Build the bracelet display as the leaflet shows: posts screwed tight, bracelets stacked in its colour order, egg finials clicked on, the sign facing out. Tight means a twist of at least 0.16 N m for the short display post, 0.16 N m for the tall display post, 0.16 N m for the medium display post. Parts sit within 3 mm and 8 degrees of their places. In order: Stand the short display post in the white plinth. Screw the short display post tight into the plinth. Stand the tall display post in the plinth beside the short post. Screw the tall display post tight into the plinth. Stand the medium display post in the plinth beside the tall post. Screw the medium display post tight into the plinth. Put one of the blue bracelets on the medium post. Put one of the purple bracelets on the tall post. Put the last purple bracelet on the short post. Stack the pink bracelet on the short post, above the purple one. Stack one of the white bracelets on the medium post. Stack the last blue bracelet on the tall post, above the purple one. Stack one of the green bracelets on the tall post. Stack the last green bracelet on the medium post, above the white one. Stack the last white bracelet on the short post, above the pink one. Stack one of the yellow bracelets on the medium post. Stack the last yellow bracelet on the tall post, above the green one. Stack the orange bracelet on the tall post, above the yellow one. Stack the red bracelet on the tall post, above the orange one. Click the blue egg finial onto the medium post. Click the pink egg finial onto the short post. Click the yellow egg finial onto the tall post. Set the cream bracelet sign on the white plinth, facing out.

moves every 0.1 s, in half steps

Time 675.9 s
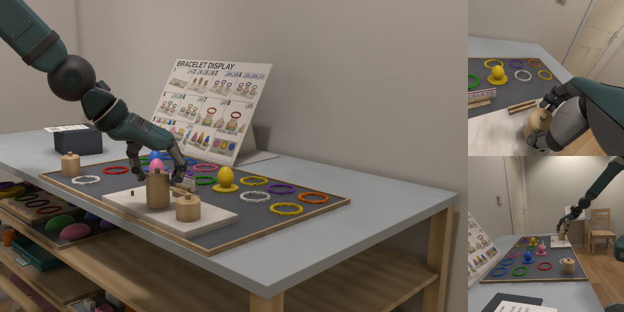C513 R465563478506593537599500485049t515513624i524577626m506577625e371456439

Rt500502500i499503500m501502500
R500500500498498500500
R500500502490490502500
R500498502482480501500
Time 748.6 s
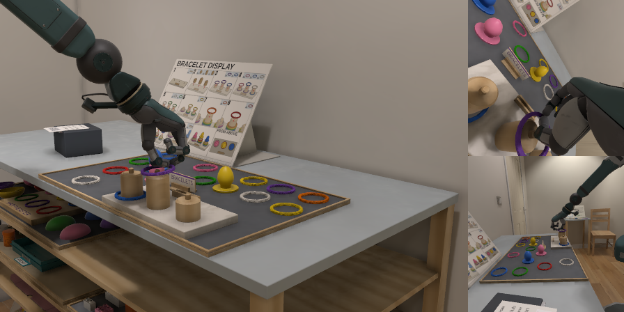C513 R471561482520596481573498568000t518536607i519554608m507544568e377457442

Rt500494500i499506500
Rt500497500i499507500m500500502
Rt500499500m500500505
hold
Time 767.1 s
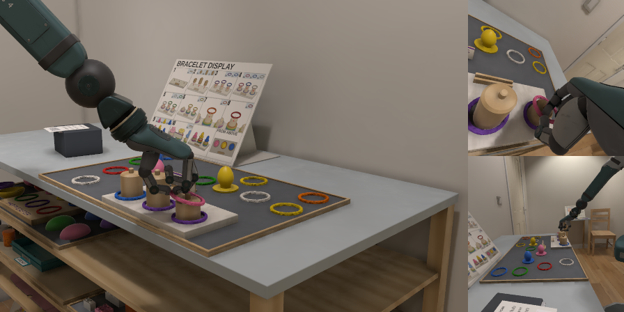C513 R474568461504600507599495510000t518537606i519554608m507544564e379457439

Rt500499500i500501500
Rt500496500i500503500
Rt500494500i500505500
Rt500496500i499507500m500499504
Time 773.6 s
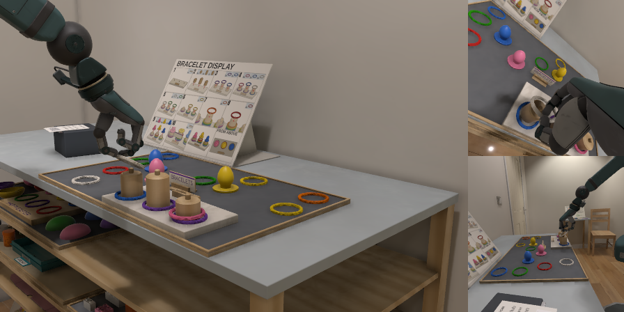C513 R444558490488599493584514552000t518537606i519554608m507544564e364456436

hold
hold
R498504502508506497500
R496510503515514492500
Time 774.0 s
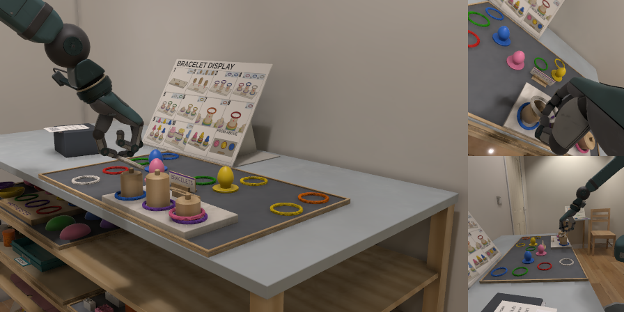C513 R444559491489599496586511549000t518537606i519554608m507544564e364456436

R496512501518516489500
R498512500518516489500
R498512500518516489500
R498514500519514491500
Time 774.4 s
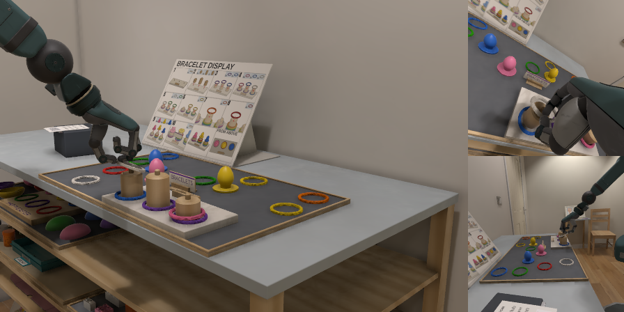C513 R444562491497599511592498539000t518537606i519554608m507544564e361456435

R498516500511508494500
R500516500
R500514500
R500510500t500502499i500497498
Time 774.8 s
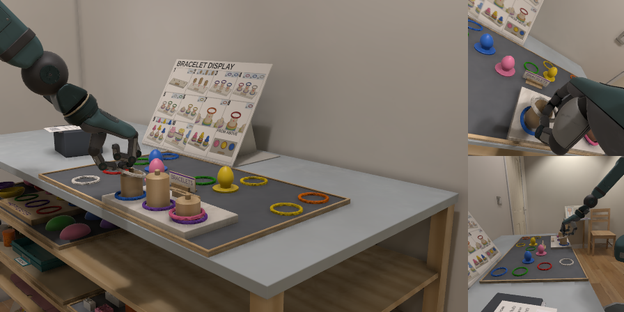C513 R443565491499599514593495537000t518537606i519554608m507544564e362456435

Rt500501500i500499500
Rt500499500i500501500
Rt500497500i500503500
Rt500494501i500506499
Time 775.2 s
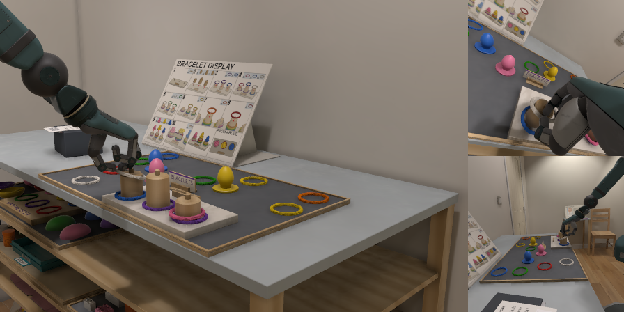C513 R443565491499599514593495537000t518535606i519555608m507544564e363456436

Rt500496500i499507500m500499504
Rt500498500m500499507
Rm500499507
Rm499500506
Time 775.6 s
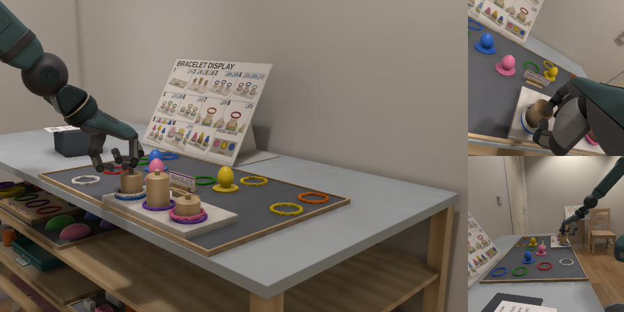C513 R443565491499599514593495537005t517532606i518562608m507543571e363456436

hold
hold
R500486500
R501474504
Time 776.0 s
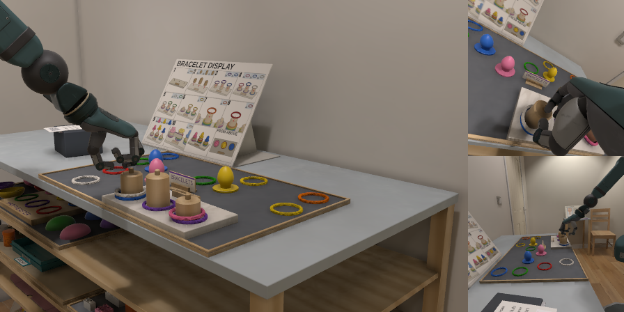C513 R443563492499599514593495537005t517532606i518562608m506543573e362456435

R501474520500494498500m500500501
R505482542496486499500
R509488567493476497500
R510494586493472495500
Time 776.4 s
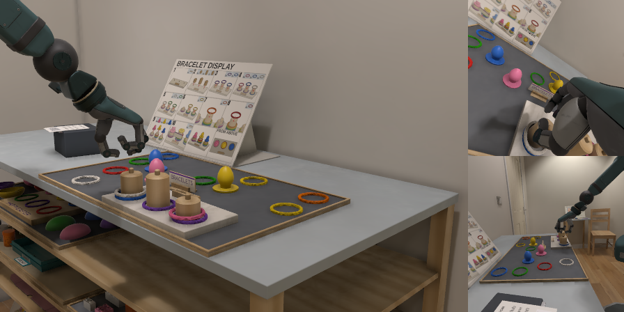C513 R445560502500599511587495549005t517532606i518562608m506543574e364456436

R509498598493470495500
R508500602493470495500
R506502602493470493500
R506504602493470493500
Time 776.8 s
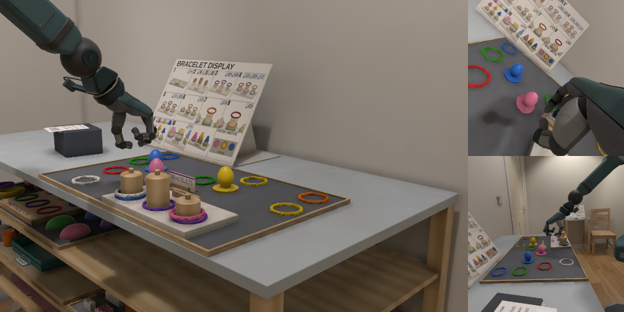C513 R447560523502600505574495567005t517532606i518562608m506543574e375457446

R506506604493472493500
R506508604493472493500
R506510602495474493500
R506512602495476493500
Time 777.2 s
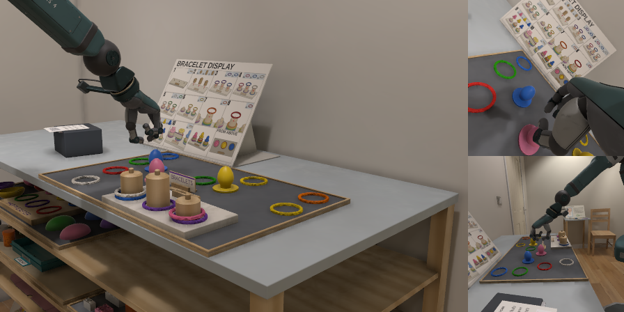C513 R450562544506600499559497581005t517532606i518562608m506543574e384462460

R508514602495476493500
R508516600495476493500
R508520600494476491500
R507524598496478490500
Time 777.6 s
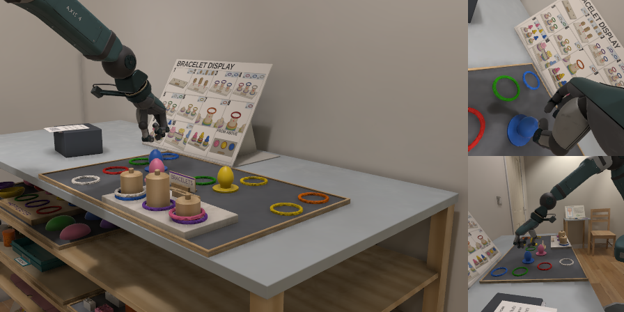C513 R452565565512599496543499590005t517532606i518562608m506543574e391470474

R505528596497480492500
R507532592495480493500
R507540580497482492500
R504546566499486494500
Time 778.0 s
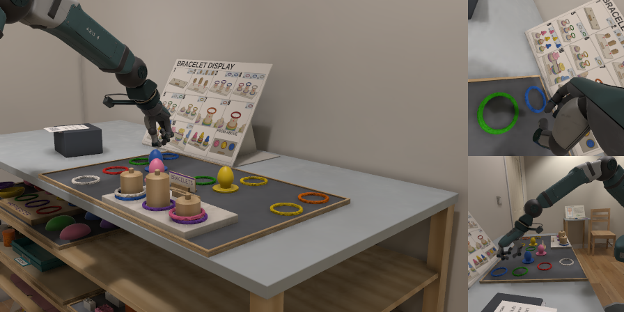C513 R454573583518598494531500595005t517532606i518562608m506543574e396482488

R503542544499492496500
R501532522500496498500
R499518506
hold
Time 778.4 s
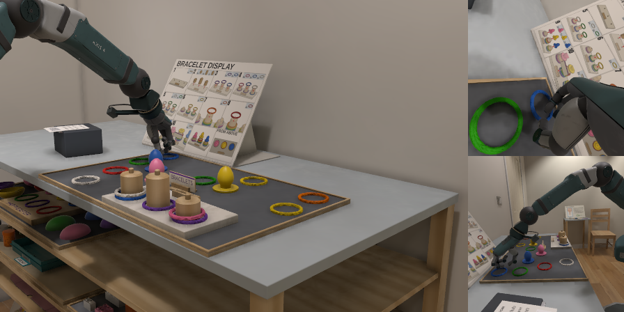C513 R454579588519598494528501596005t517532606i518562608m506543574e398489494

hold
R500500500
R500502500
R500510502
R500520502
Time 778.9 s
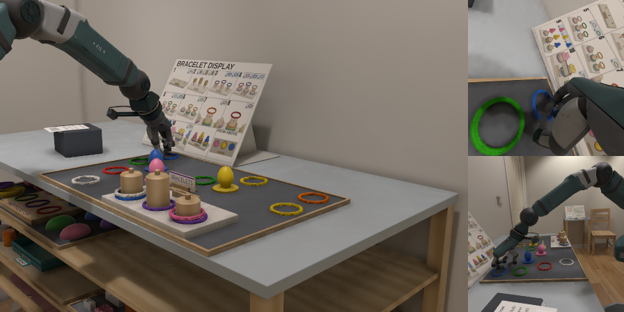C513 R454580588519598494528500596005t517532606i518562608m506543574e398489494

R500520500
R500514500
R500506500
hold
Rt500505500i500495500
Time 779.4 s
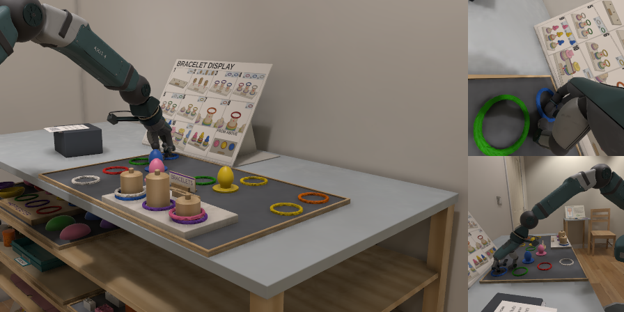C513 R454583588519598494528500596005t517532606i518562608m506543574e399490495

hold
hold
R500502498i500495500
Ri501495500
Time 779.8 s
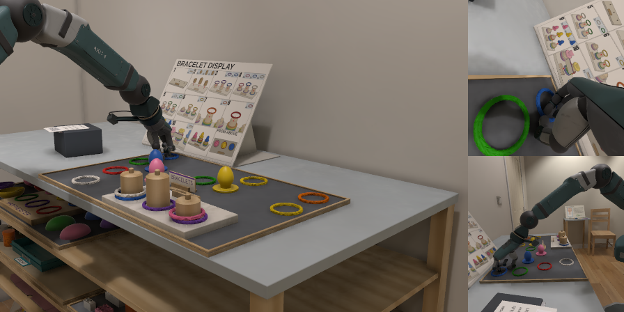C513 R454583588519598494528500596000t518537606i518557608m506543574e399490495

Rt500501500
Rt500502500i501495500
Rt500498500i500499500
Rt500501498i500498498m500500499
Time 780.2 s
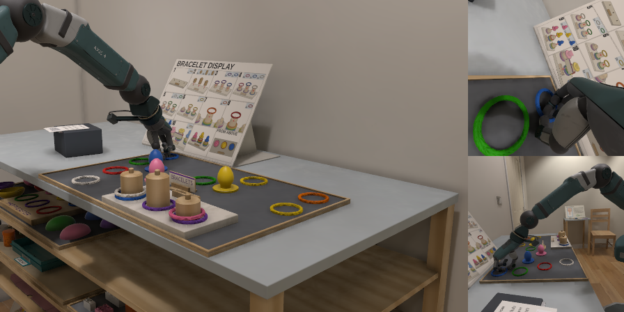C513 R454582588519598494528500596000t517537607i519555609m506543574e399490495

Ri500497497m500500497
Rt501503499i501496498
R500494498m500500497
R500486500m500500497
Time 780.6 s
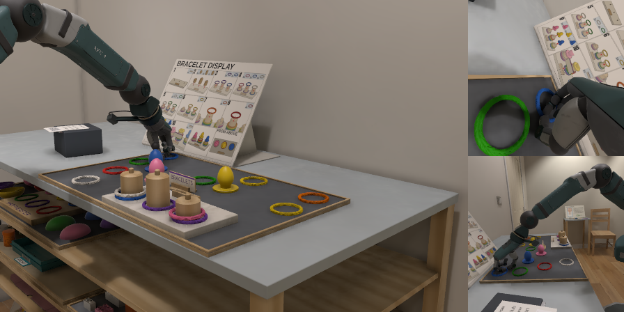C513 R454583588519598494528500596000t518537606i519554608m506543571e399490495

R500476500m500500497
R500470498t500502499i500498499m500500497
R500466490
R503462479m500501499
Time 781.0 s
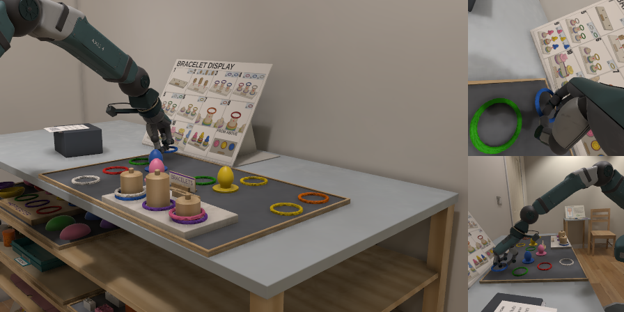C513 R454577587519598494528500596000t518537606i519554608m506543568e398487493

R503456457498504500500
R504456435498506500500
R505458414496508501500
R505462404496510503500
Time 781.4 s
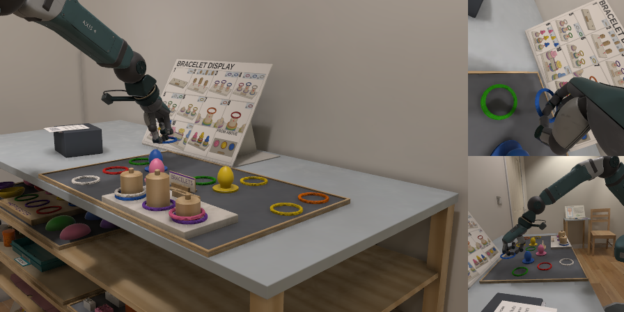C513 R454568574519598492531501595000t518537606i519554608m506544567e395477483

R506466398496510503500
R508470395494510503500t500503499i500497499
R507474394494512503500m500500499
R509478393494512503500t500504498i500496498
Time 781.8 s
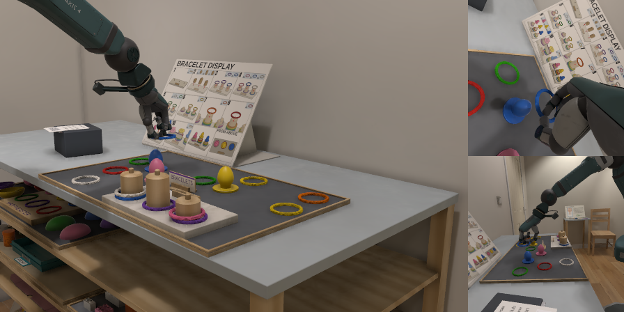C513 R455561552517598489539504592000t517537606i519554608m506544567e390467469

R509480393494514503500i501496498m500500498
R509480391494514503500
R509482389496516503500
R509482389496516503500
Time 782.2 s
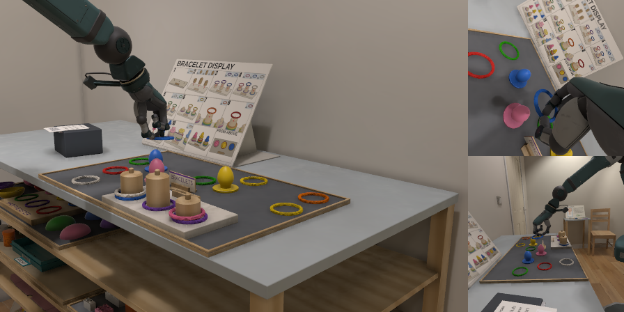C513 R456557529514598485549507587000t517537606i519554608m506544565e383461456

R511484391494518503500
R511486391494518503500
R511488389494520503500
R512490387496522503500
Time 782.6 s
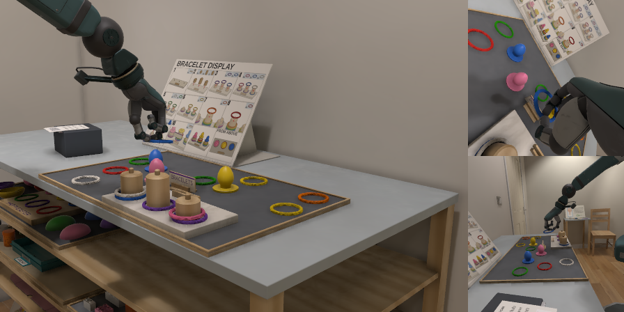C513 R458554506510598481560510580000t517537606i519554608m506544565e376457445

R512492387496522503500
R510494387495524505500
R512498395497522505500
R511502405496520503500
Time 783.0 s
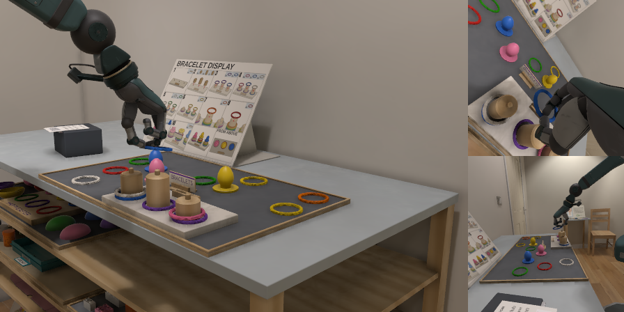C513 R459553484504597478572513568000t517537606i519554608m506544565e369456439

R509508428496516503500
R506510450498510502500
R505508471498506500500t501503499
Ri500497498
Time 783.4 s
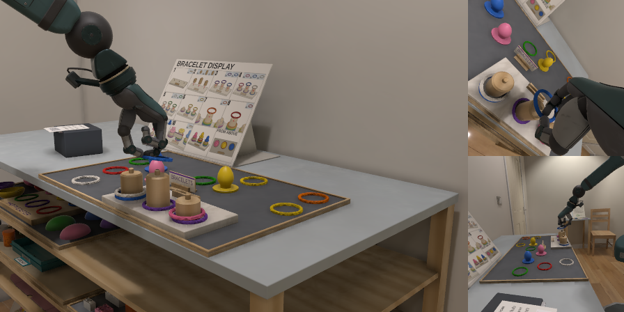C513 R460555474501597476577515562000t517537606i519554608m506544565e367456438

Rm500500501
Rt500502499m500500502
hold
hold
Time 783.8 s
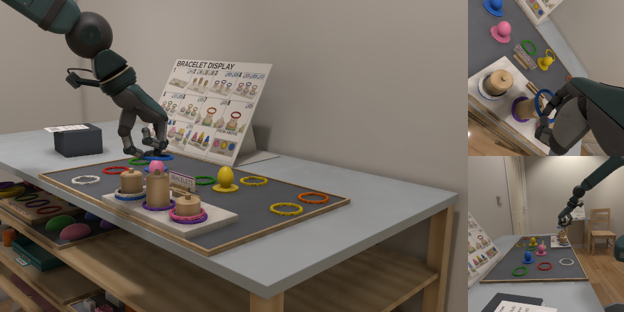C513 R460554473501597476578515561000t517537606i519554608m506544567e367456438

R502504500499502506500
R502508500500506510500
R500512500500508512500
R500510500498508512500
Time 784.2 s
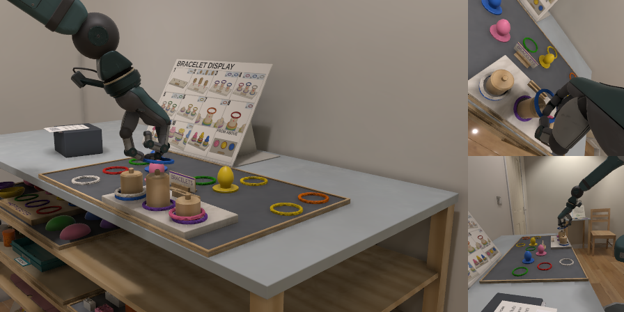C513 R460556473494597476579520558000t517537606i519554608m506544567e370456439

R500512500499504508500
R500516500
R500514500
R500510500i500498499m500500501
